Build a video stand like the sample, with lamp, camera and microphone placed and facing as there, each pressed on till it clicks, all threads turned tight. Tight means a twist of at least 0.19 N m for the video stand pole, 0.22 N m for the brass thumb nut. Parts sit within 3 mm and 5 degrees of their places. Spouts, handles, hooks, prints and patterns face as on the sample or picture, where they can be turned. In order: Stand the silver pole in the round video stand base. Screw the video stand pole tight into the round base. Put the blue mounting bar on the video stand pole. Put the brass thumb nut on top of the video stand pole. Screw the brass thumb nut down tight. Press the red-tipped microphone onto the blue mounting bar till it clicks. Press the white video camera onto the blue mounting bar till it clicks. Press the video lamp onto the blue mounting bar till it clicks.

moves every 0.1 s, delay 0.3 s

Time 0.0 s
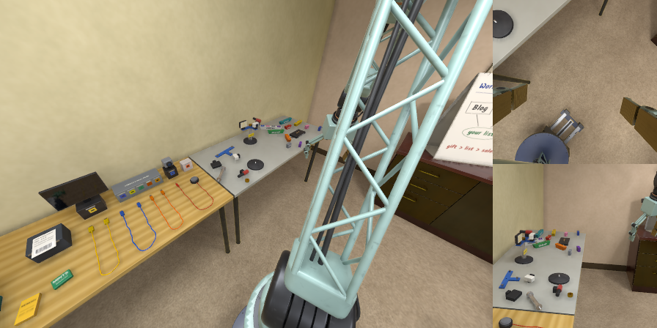C538 R605623425506597525599498484176e563454334

hold
R498500502500499500500
R495501504500497499500
R490502509499494497500
R484503514499490495500
R478504518499486494500
R475505520499484493500
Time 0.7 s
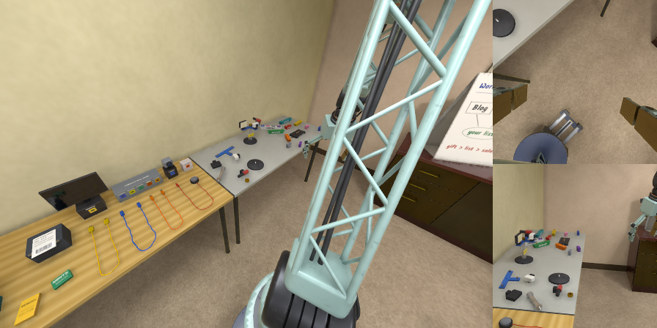C538 R604623427506597525599497487176e563454334

R473506521499483493500
R470507520499483493500
R470507518499483493500
R470507518500483494500
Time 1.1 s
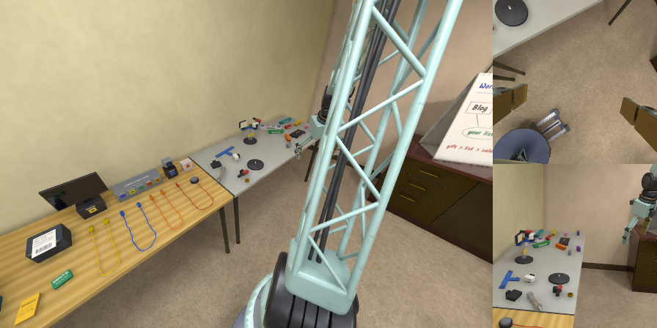C538 R594625435511596524599487509176e558455339

R470507518500483494500
R469507516499483494460
R468508516499483494460
R469509515499483493460
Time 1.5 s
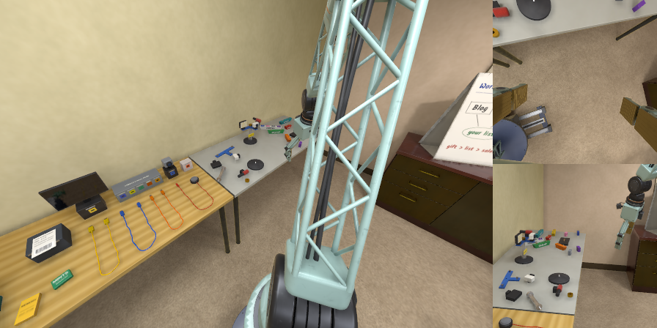C538 R581628443515596526591477534176e551457346

R468509514500483493500
R467508514500483494500
R468509513499483494500
R469510513499483494460
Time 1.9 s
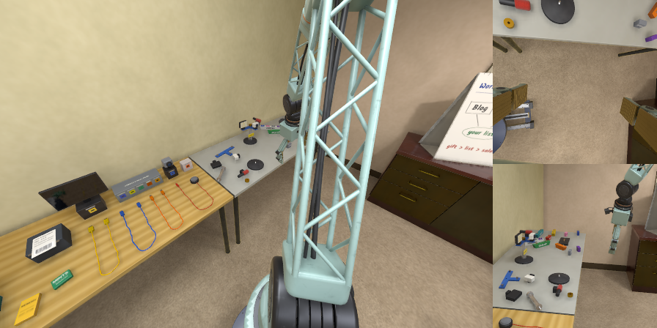C538 R567631450519594528576468557176e543460352

R468510512499483494460
R467509511499483494460
R467510512499483494460
R468511511499483493460
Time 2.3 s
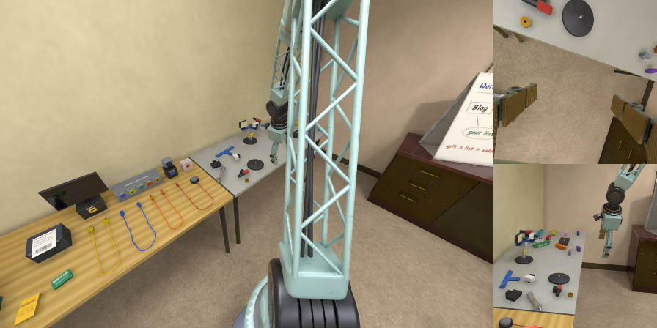C538 R553635455521593531555462575140e535462357

R468511510499483493460
R467511510499483494460
R468510510499482494460
R468510510499482494460
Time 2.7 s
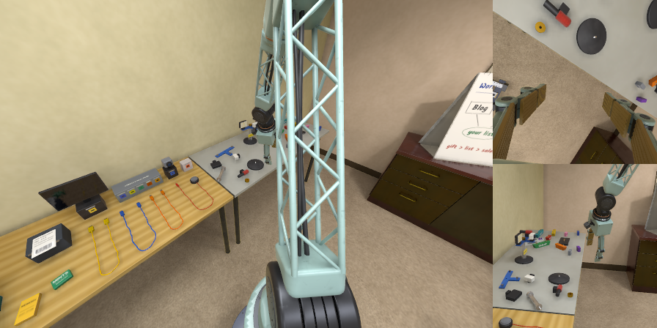C538 R539640460523591534529460587110e526466363

R467511509499483494500
R467512509499483494500
R467512508500483494500
R468513507500483493500
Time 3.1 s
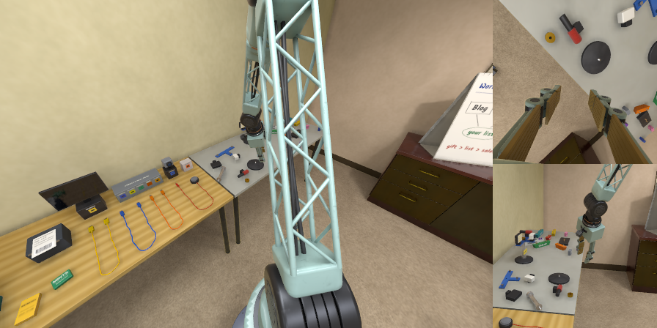C538 R525644465523589538501460592053e517470367

R467513507499482493500
R467513507499482494500
R468513506499483494500
R467514506499483493500
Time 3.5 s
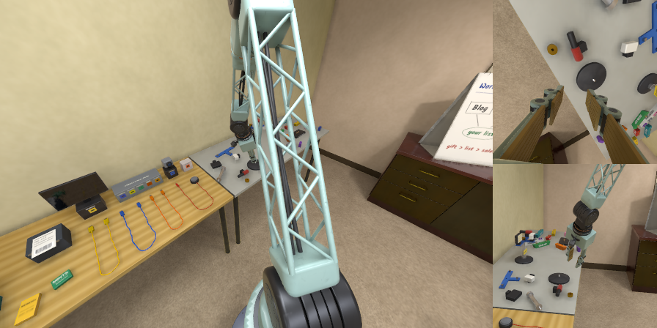C538 R511650468523587543473463589049e508475372

R467514506499483493500
R468514506499482494500
R468514504499482494500
R468515503499483494500
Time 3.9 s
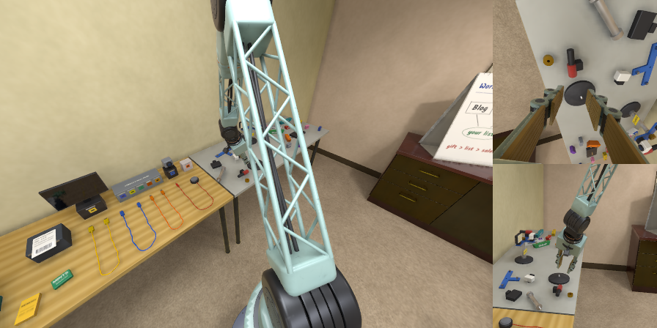C538 R496656470521586546447470580049e498480376

R468516504499483494500
R469517503499483494500
R468517503499482494500
R468517502499482493500
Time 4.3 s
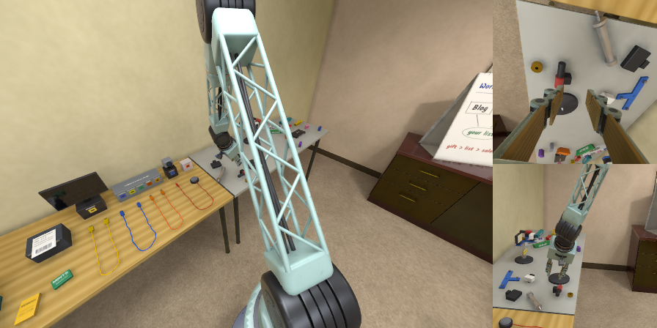C538 R482663472518585549426478564049e490486379

R469517501499483493500
R470519500499483494500
R472518501499483494500
R475515501499485495500
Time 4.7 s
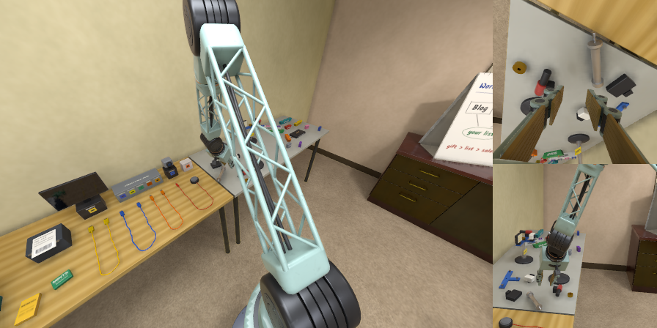C538 R469671473514584552410489542049e480492382

R481512500499489497500
R488508499500493498500
R494504500500496499500
R498501500
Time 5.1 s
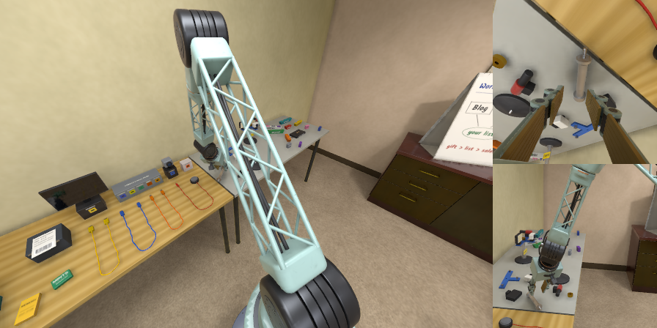C538 R457678473510584553402499521049e473499384

hold
hold
R500501500
R500504502
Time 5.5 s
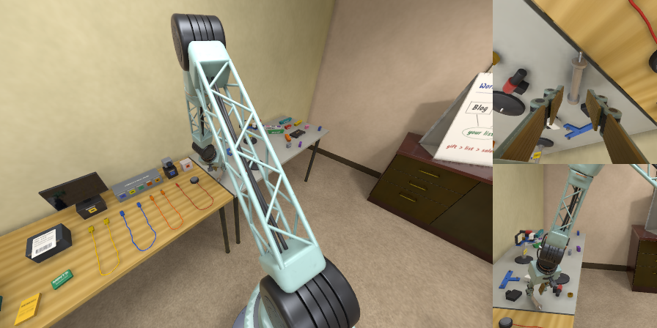C538 R455680473509584553401501516049e470501385

R501509504
R502517508
R502522511
R501523510
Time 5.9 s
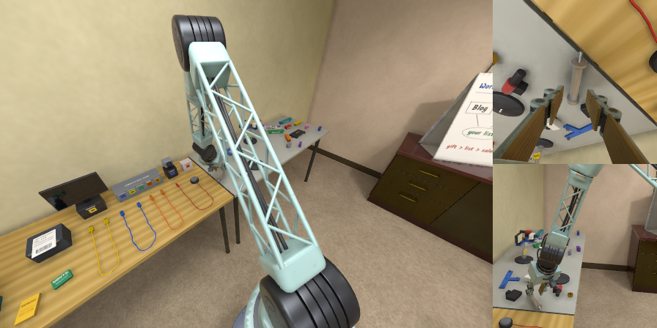C538 R455681473509584553401500516049e470502386

R501518508
R500511505
R500506503
R500502501
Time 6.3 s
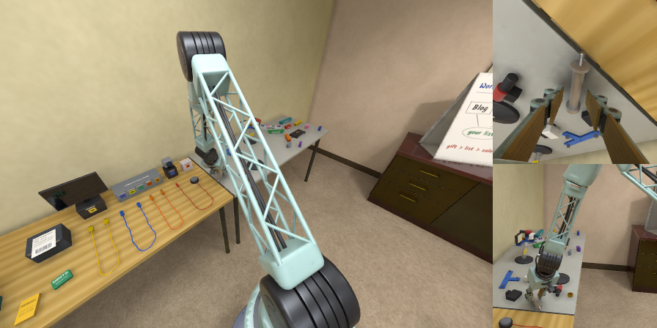C538 R456690477509585553401501516049e470509391

hold
hold
R500499499500500500460
R500500500500500500460
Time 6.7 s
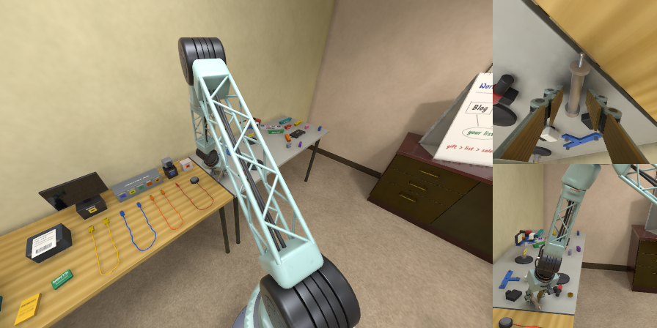C538 R456692479509584553401500516049e469512394

R500500500500500500460
R500500500500500500460
R500500500500500500471
R500500500
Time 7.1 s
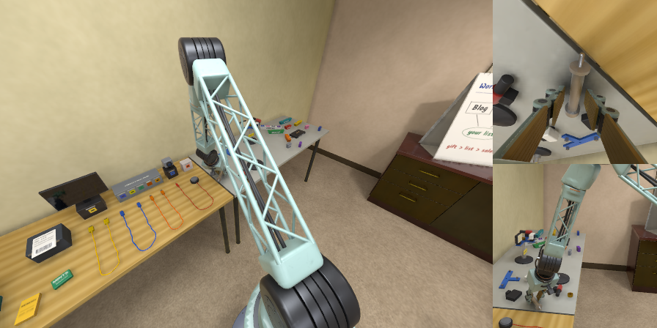C538 R456693479509584553401500516036e469512394

hold
hold
hold
hold
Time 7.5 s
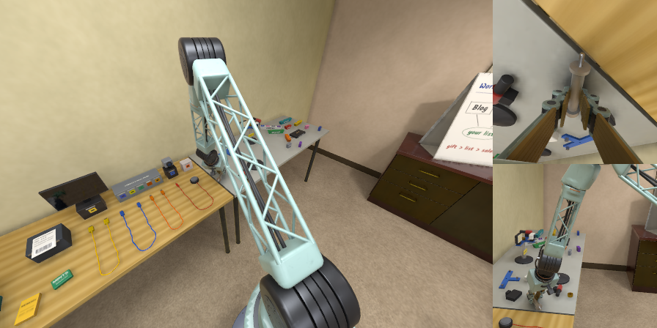C538 R456693479509584553401500516021e469512393

R500496500
R501492500500499500500
R503488501499498498500
R505486502497496496500
R507487503495494494500
R509489504495493493500
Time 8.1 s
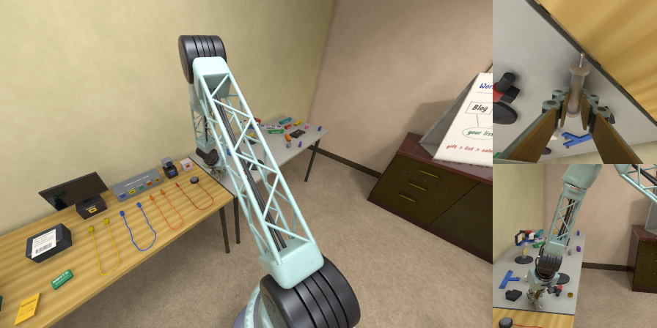C538 R456690478509584553401501515020e470511393

R509491506495492493500
R510492505495491492500
R510493505494491492500
R510493505494491491500
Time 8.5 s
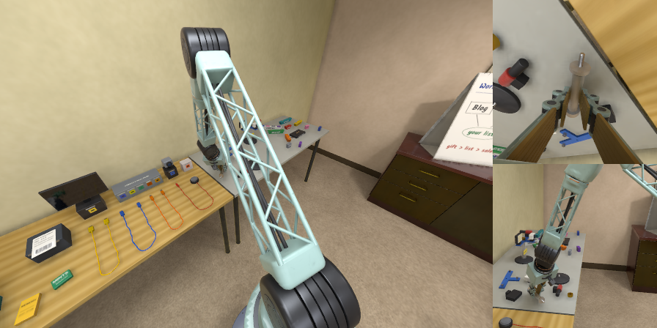C538 R459685480512587548401510505020e473507391

R512493505494490490500
R513493506494489490500
R514493506493489490500
R514492507493488489500
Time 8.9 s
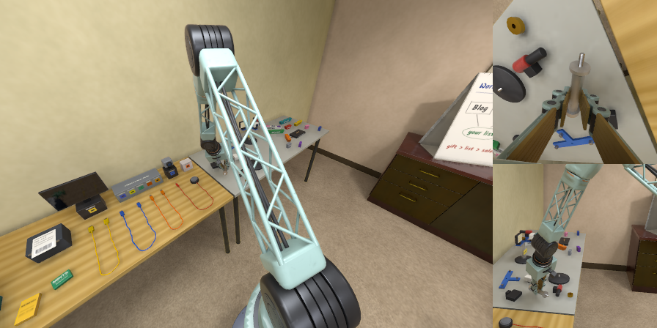C538 R464682482516589542403522490020e476506392

R515492507492488488500
R515493507492488488500
R515493508493487488500
R516493508493487488500
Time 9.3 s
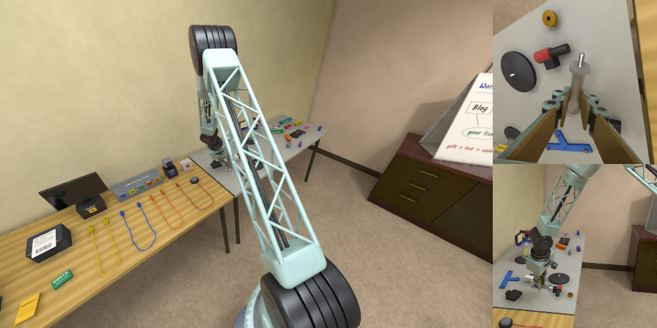C538 R470679485523590536411534470020e478506393

R516493508492487488500
R516494508492487487500
R516494507493488487500
R516495508493488487500
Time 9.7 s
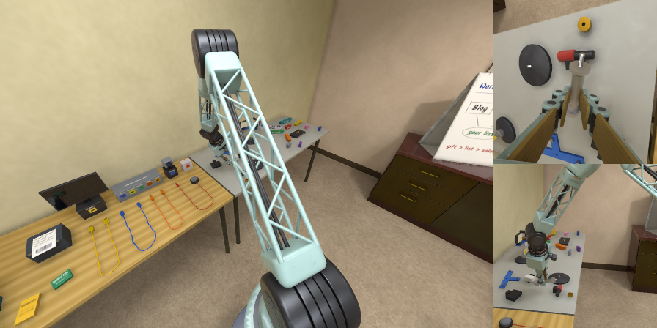C538 R477676488532590530426544449020e479508395

R517494508493487488500
R517495508493487488500
R516495508493487488500
R516496508493488487500
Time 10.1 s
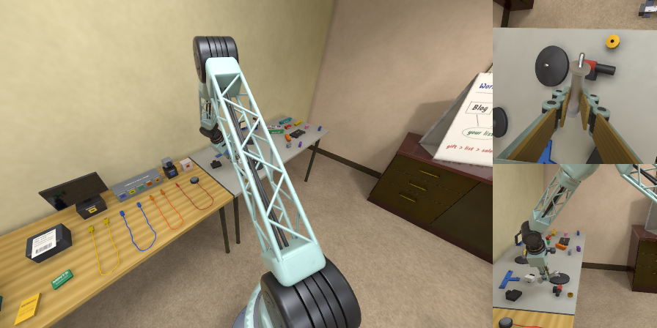C538 R484674492542587526445548431020e478511397

R517495508493488487500
R516495508493487488500
R516496508493487488500
R517498508493487487500
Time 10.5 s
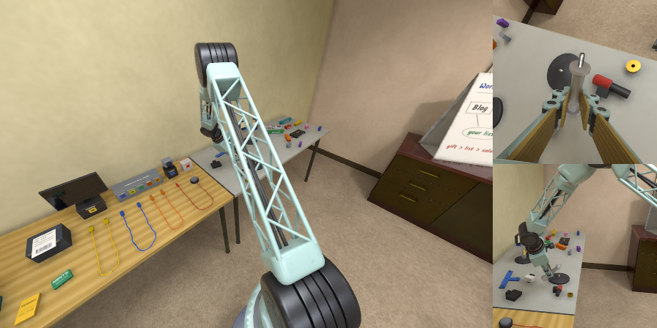C538 R491672495552582525468546417020e478515400

R517498508492488487500
R516497508493488488500
R516497508493487488500
R517499508493487487500
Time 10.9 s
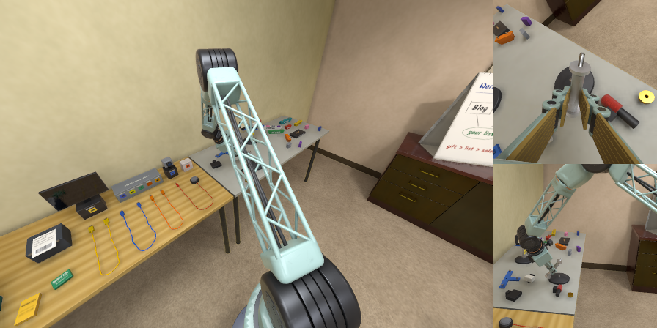C538 R498671498561575527493539408020e478519402

R516500508493487488500
R516500508492487488500
R516500508492487488500
R516502508493488488500
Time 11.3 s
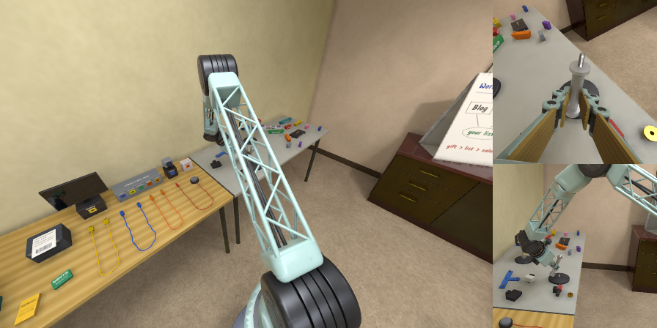C538 R506670502568567531517526405020e478523405

R515503507494489489500
R513503506494489490500
R510502504495492492500
R506501503497495495500
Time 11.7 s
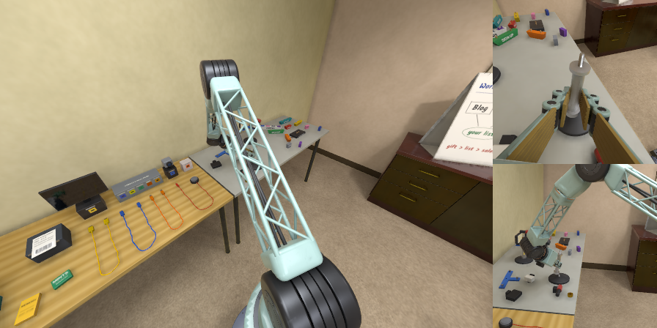C538 R513670506572559537538510408020e479527407

R503500501
hold
R500500500
hold
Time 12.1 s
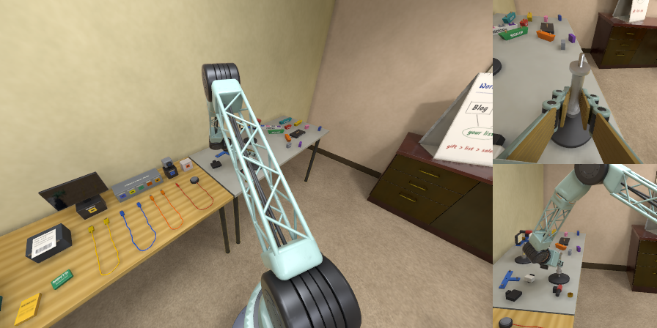C538 R517671508573554541548500413020e479529409

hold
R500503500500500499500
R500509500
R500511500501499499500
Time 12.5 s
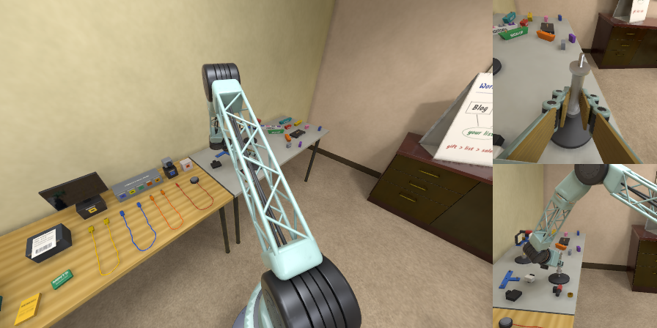C538 R517671508574554541548500412020e479529409

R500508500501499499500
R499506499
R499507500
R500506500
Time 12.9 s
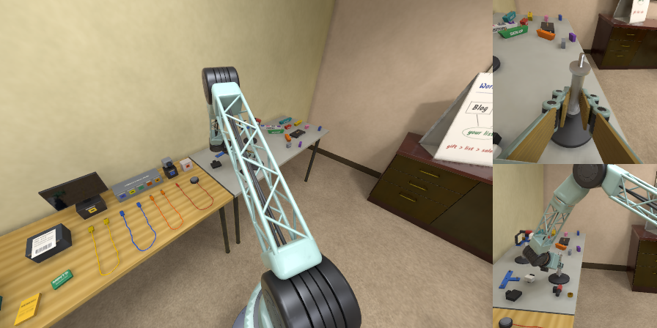C538 R517675508574553541549500413020e479532410

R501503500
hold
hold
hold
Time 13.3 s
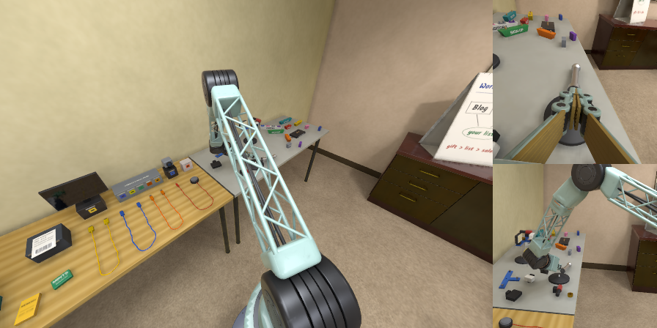C538 R517677508574553542549500413000e478535411

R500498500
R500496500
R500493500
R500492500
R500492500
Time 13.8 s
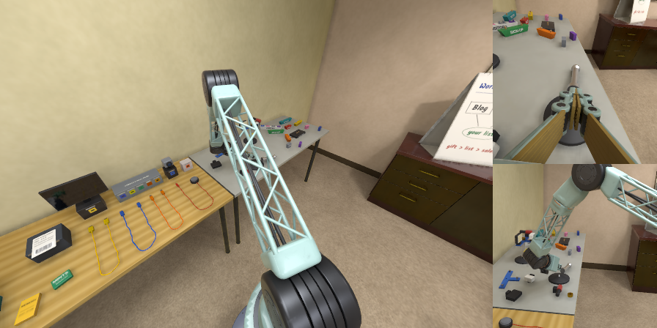C538 R517677508574553542549500413000e478534411

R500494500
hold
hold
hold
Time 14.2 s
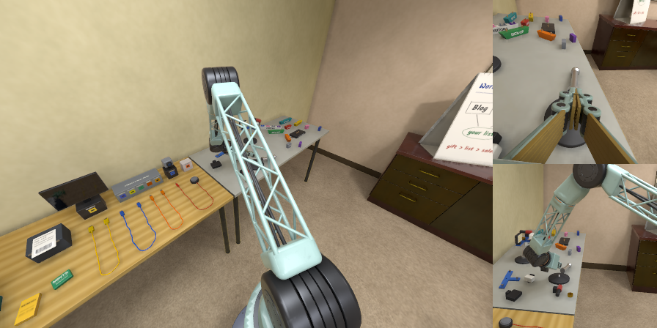C538 R517674508574553542549500413000e479532410

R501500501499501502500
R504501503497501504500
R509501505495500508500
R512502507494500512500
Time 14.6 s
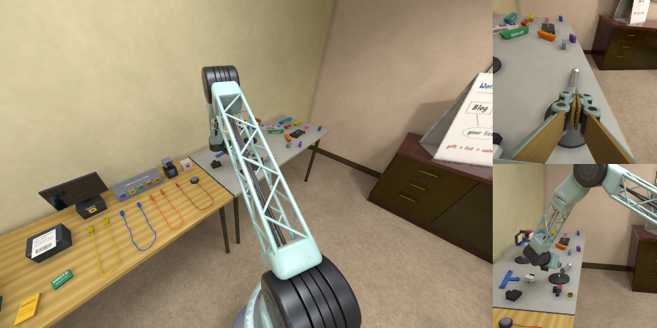C538 R517673508574553542549500413000e479531410

R515501508492500515500
R517501509491499517540
R518501510491499518540
R518500511491500519540
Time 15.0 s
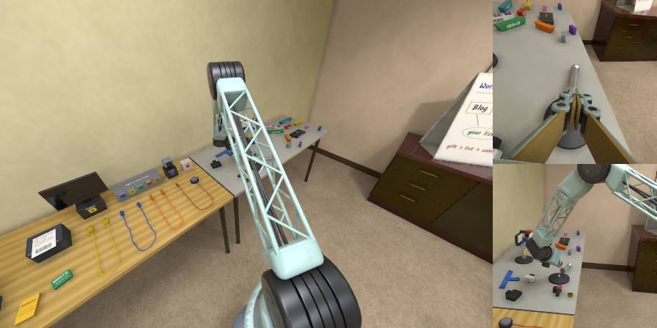C538 R520674510568563537548500412000e485527410

R517501510490500519538
R518500510490499519500
R518500511491499519500
R518501511491500518500
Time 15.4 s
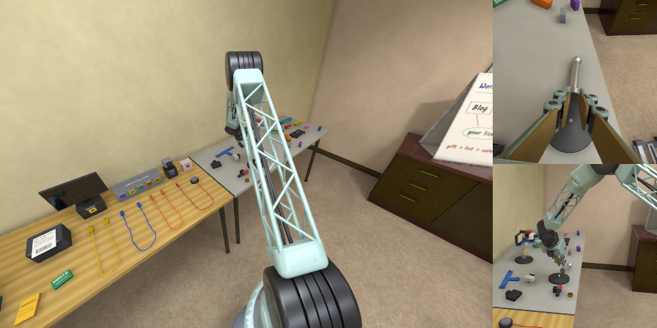C538 R527674514551581527548499412025e502521411

R518503510491500518500
R518504510491500519500
R518504510491500519500
R517505510491500519500
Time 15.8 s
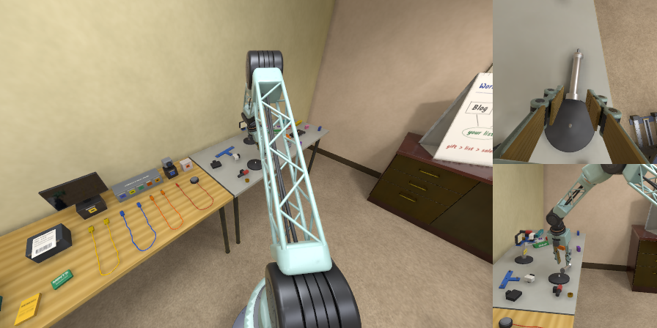C538 R535675518529595515548499412048e519521414

R516507509491499518500
R516508509491500518500
R514508508492500517500
R512509506493500515500
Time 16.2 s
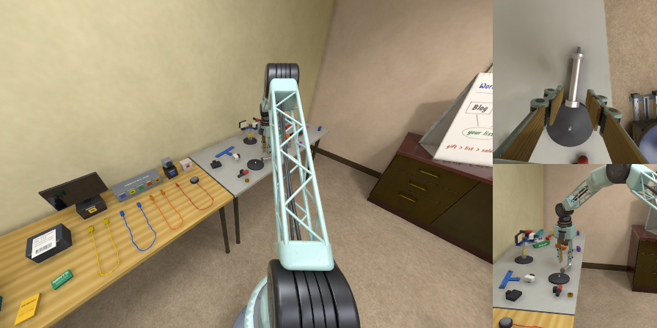C538 R542676523504600501548499412048e536532420

R508507503496500511500
R504505502497500507500
R502502500
hold
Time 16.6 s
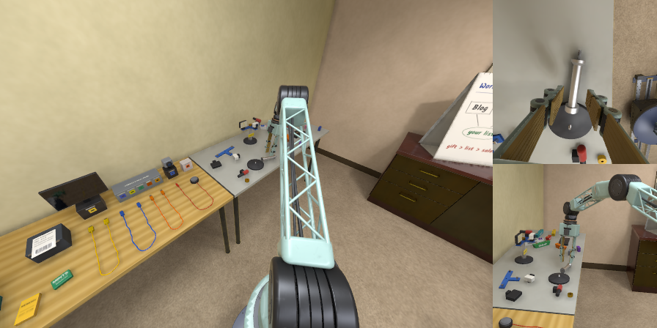C538 R549678526481598488549499413048e551553427

hold
hold
hold
hold
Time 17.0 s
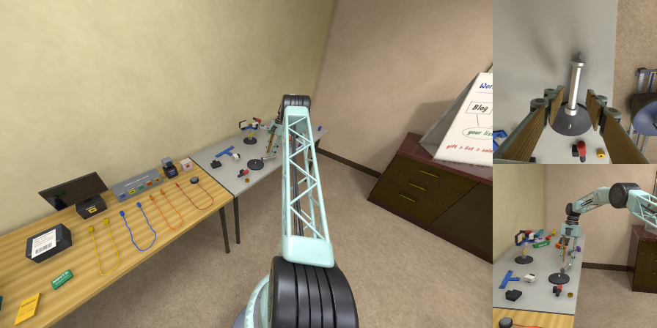C538 R550680527476596486549499413048e554560429

R498504499
R495509498
R492517496
R491522496
R493523497
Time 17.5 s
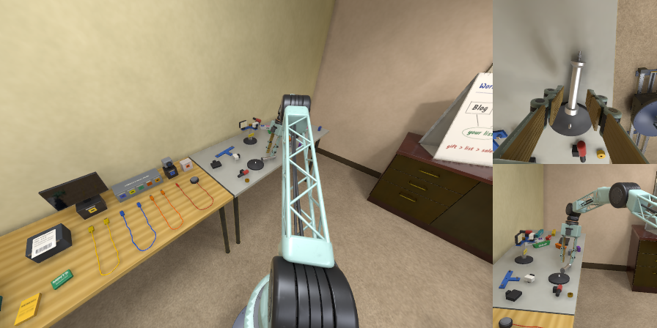C538 R550680527476596486549500413048e554560428

R495520497
R497512498
R498506499
hold
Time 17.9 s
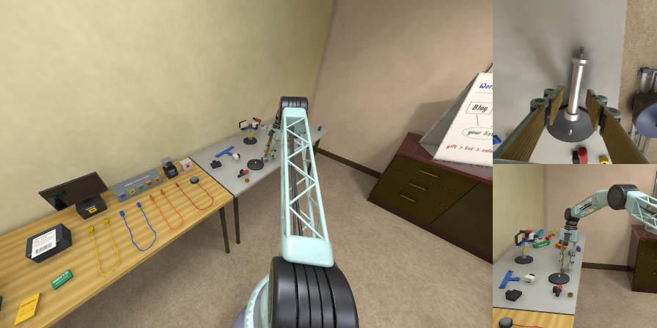C538 R546689525476596485549499413048e553562429

hold
hold
R500500500500500500460
R500500500500500500460
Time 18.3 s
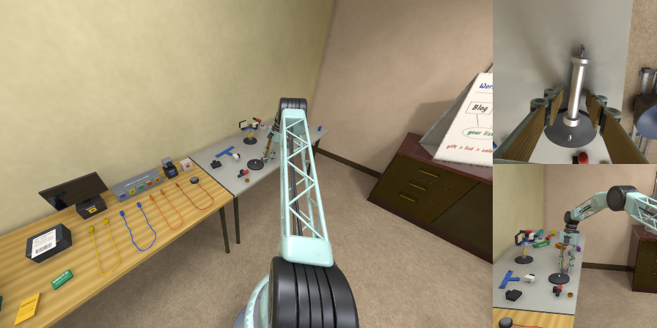C538 R545693525476596486549499413048e552563430

R500500500500500500460
R500500500500500500460
R500500500500500500464
hold
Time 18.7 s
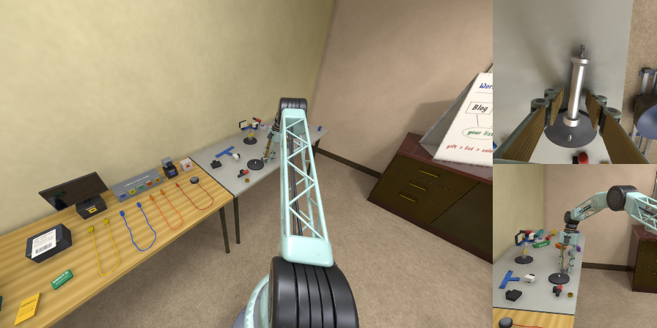C538 R545693524476596486549500413042e552563430

hold
hold
hold
hold
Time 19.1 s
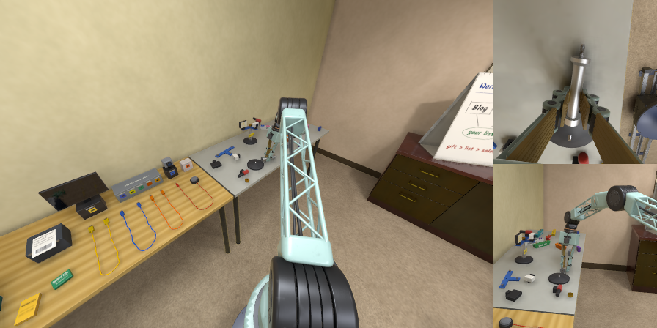C538 R545693524476596486549500413020e552563430

R500496500
R500491500
R499485499501501498500
R498482499502501495500
R496481498504501490500
R493484497505501486500
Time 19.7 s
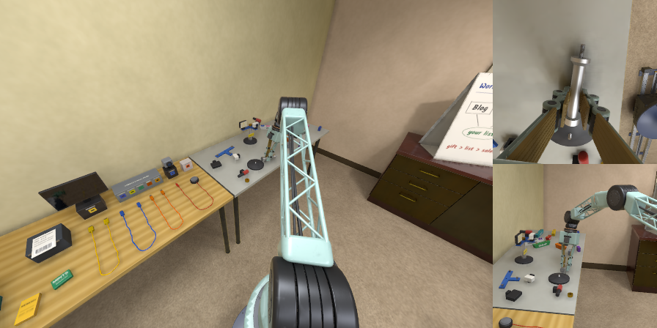C538 R545691524475596486549500413020e552562429

R491486495505502483500
R491490495506502482500
R490492494506502481500
R490492495506502481500
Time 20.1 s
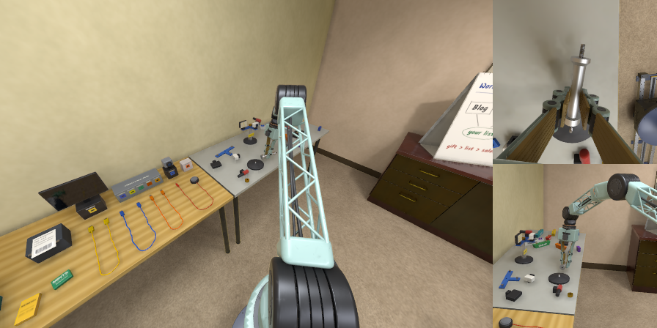C538 R544684524486599492547499412020e546547426

R489492495506502481500
R489493495506502481500
R489493495506503481500
R489494495506503480500
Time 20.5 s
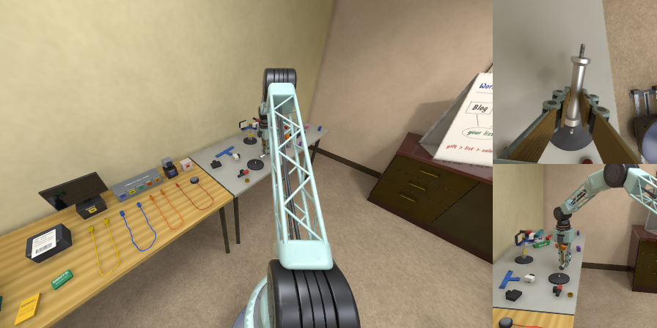C538 R540681521511599501543496410020e531533421

R489494494506502480500
R488494494506502481500
R488495494506503481500
R489495495506503481500
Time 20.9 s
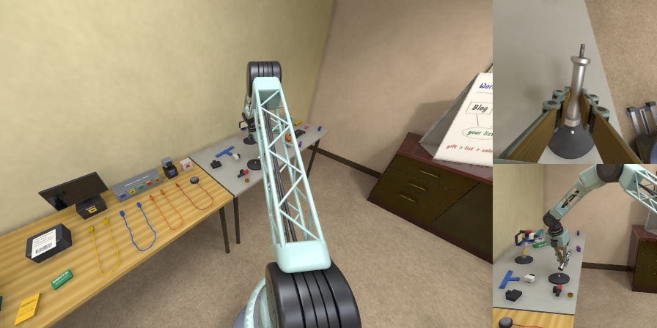C538 R536678519537592509538494408020e515529417

R489496495507503480500
R489497494507503480500
R488497494507502480500
R488497494506502481500
